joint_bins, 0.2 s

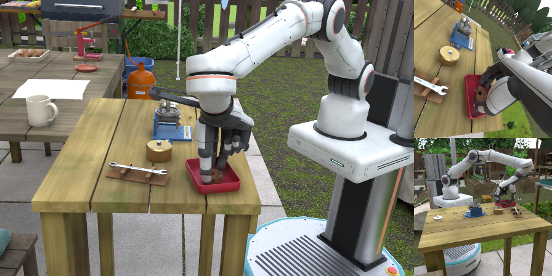R joints -17 50 56 -70 142 102, 639 102 30, -1 -2 -100, -78 -63 2, 54, tips 21 28 177, 34 104 178, 9 104 178, -14 58 89, -31 56 80. Torso joints 421. Base. Camera 1139 784 477, -53 -75 -40, -83 55 6

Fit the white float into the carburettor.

128 126 125 120 138 119 101 128 128 128 128 128 128 128 128 128 128 128 129 128 128 129 128 128 128 128
